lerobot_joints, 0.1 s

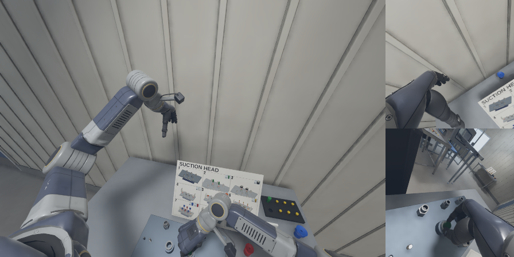R joints 19 44 -88 91 78 -73 -63, 274 75 115, -2 3 -100, -63 78 3, 4, tips 15 34 123, 16 60 125, 7 45 63, -10 42 56, -22 42 51. L joints 44 89 -51 87 62 -98 32, 563 243 467, 0 0 -100, -100 0 0, 96, tips 15 12 123, 21 -106 124, 4 -106 125, -13 -107 122, -28 -104 102. Torso joints 735. Base. Camera 121 24 768, 82 21 -54, 25 -97 0
{"right_j1.pos": 18.9, "right_j2.pos": 44.4, "right_j3.pos": -87.6, "right_j4.pos": 91.3, "right_j5.pos": 78.5, "right_j6.pos": -72.9, "right_j7.pos": -62.9, "right_grip.pos": 4, "right_thumb_x.pos": 15.2, "right_thumb_y.pos": 33.6, "right_thumb_z.pos": 123.4, "right_index_x.pos": 15.7, "right_index_y.pos": 60.3, "right_index_z.pos": 124.8, "right_middle_x.pos": 6.5, "right_middle_y.pos": 45.3, "right_middle_z.pos": 63.0, "right_ring_x.pos": -10.4, "right_ring_y.pos": 42.2, "right_ring_z.pos": 55.8, "right_little_x.pos": -22.1, "right_little_y.pos": 42.0, "right_little_z.pos": 50.7, "left_j1.pos": 43.7, "left_j2.pos": 88.9, "left_j3.pos": -51.4, "left_j4.pos": 87.3, "left_j5.pos": 62.5, "left_j6.pos": -98.5, "left_j7.pos": 32.0, "left_grip.pos": 100, "left_thumb_x.pos": 15.1, "left_thumb_y.pos": 12.0, "left_thumb_z.pos": 123.1, "left_index_x.pos": 21.1, "left_index_y.pos": -105.7, "left_index_z.pos": 124.2, "left_middle_x.pos": 4.0, "left_middle_y.pos": -106.2, "left_middle_z.pos": 125.3, "left_ring_x.pos": -12.5, "left_ring_y.pos": -106.9, "left_ring_z.pos": 121.5, "left_little_x.pos": -28.1, "left_little_y.pos": -104.4, "left_little_z.pos": 102.2, "t1.pos": 735.5, "forward.pos": 0.0, "left.pos": 0.0, "turn_left.pos": 0.0}

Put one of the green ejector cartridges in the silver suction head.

{"right_j1.pos": 18.9, "right_j2.pos": 44.4, "right_j3.pos": -87.7, "right_j4.pos": 91.2, "right_j5.pos": 78.4, "right_j6.pos": -72.9, "right_j7.pos": -63.0, "right_grip.pos": 0, "right_thumb_x.pos": 15.7, "right_thumb_y.pos": 37.1, "right_thumb_z.pos": 122.4, "right_index_x.pos": 16.2, "right_index_y.pos": 55.3, "right_index_z.pos": 123.3, "right_middle_x.pos": 6.5, "right_middle_y.pos": 45.4, "right_middle_z.pos": 63.0, "right_ring_x.pos": -10.6, "right_ring_y.pos": 42.4, "right_ring_z.pos": 55.7, "right_little_x.pos": -21.7, "right_little_y.pos": 42.0, "right_little_z.pos": 50.5, "left_j1.pos": 43.7, "left_j2.pos": 88.9, "left_j3.pos": -51.4, "left_j4.pos": 87.3, "left_j5.pos": 62.5, "left_j6.pos": -98.5, "left_j7.pos": 32.0, "left_grip.pos": 100, "left_thumb_x.pos": 15.1, "left_thumb_y.pos": 12.0, "left_thumb_z.pos": 123.1, "left_index_x.pos": 21.1, "left_index_y.pos": -105.7, "left_index_z.pos": 124.2, "left_middle_x.pos": 4.0, "left_middle_y.pos": -106.2, "left_middle_z.pos": 125.3, "left_ring_x.pos": -12.5, "left_ring_y.pos": -106.9, "left_ring_z.pos": 121.5, "left_little_x.pos": -28.1, "left_little_y.pos": -104.4, "left_little_z.pos": 102.2, "t1.pos": 735.4, "forward.pos": 0.0, "left.pos": -0.1, "turn_left.pos": 0.0}
